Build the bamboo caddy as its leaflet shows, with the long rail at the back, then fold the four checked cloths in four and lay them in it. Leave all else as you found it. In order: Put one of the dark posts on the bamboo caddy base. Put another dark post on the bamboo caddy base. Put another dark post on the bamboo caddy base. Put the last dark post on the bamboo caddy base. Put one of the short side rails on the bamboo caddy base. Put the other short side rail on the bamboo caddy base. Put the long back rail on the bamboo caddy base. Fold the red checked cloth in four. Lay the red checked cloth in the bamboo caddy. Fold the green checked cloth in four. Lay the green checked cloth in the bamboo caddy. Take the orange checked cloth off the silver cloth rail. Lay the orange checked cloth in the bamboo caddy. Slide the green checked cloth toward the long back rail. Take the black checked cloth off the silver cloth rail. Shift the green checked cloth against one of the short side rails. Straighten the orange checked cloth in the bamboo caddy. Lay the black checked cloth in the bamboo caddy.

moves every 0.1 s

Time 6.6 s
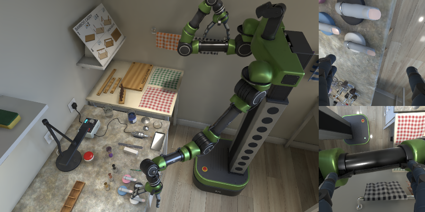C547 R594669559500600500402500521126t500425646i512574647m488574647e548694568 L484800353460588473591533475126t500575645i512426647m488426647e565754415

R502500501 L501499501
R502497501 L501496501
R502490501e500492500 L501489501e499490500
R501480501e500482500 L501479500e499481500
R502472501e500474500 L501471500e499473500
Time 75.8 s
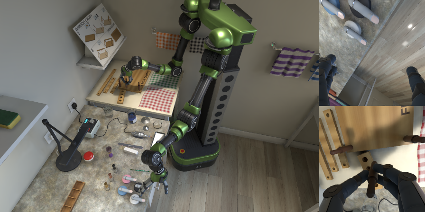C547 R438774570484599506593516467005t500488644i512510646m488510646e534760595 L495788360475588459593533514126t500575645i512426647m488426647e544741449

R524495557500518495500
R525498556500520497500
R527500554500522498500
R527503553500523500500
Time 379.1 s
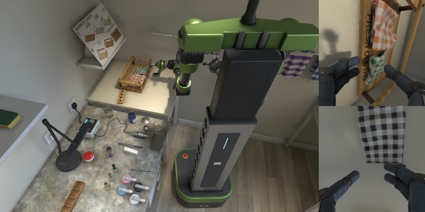C547 R610733590525511596502401511046t500468645i512531647m488530647e654745484 L488781614430569518433428517045t500531645i512470646m488470647e542740516

L509504536
L508504532
L507503527
L506502520
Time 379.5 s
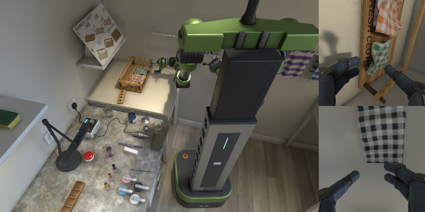C547 R610734590525511596502401511046t500468645i512531647m488530647e654745484 L491783625430569518433428517045t500532645i512470646m488470647e543734528

L504501512
L502500506
hold
hold
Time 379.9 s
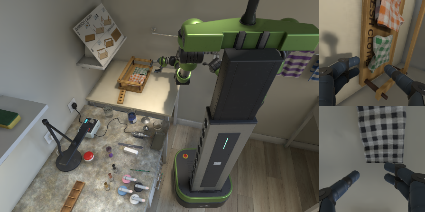C547 R610733590525511596502401511046t500468645i512531647m488530647e654745484 L492783628430569518433428518045t500532645i512470646m488470647e543732532

hold
hold
L496501500500500499500
L491502502500500497500
L485505505499500495500t500496500i500503500m500503500
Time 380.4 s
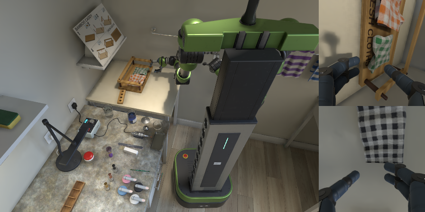C547 R610734590525511596502401511046t500468645i512531647m488530647e654745484 L491784628431570518432429518045t500532645i512470646m488470647e542732532

L480506507499501494500t500497500
L477508507498501493500t500496499i500503499m500504499
L475508508498501493500t500499500i500502500m500502500
L476511507498500493500t500497500i500502500m500502500
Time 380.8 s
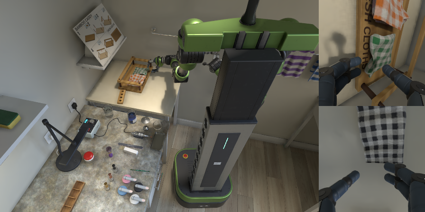C547 R610734590525511596502401511046t500468645i512531647m488530647e654745484 L484786631436575517427434519038t500528645i512473646m488473646e539729536

L476512507498500493500t500499501
L479513506499500494500t500497500i500502500m500502500
L482512505499500495500t500501500i500500501m500500501
L486510503t500501500
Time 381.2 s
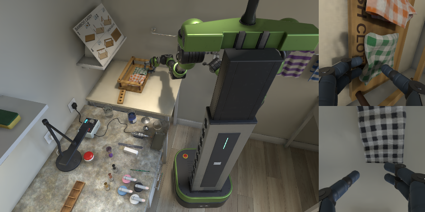C547 R610734590525511596502401511046t500468645i512531647m488530647e654745484 L477791633441579516423439520035t500526645i512474646m488474647e535725541

L489507502500500497500m500499500
hold
L496501500500500499500
L499500499
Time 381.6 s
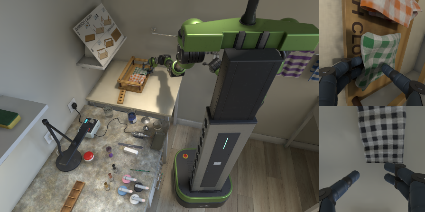C547 R610733590525511596502401511046t500468645i512531647m488530647e654745484 L474793634443581515422441520036t500527646i512474647m488474647e533723543

Li500500499
hold
hold
Lt500496500i500504500m500504500
Lt500495500m500505500
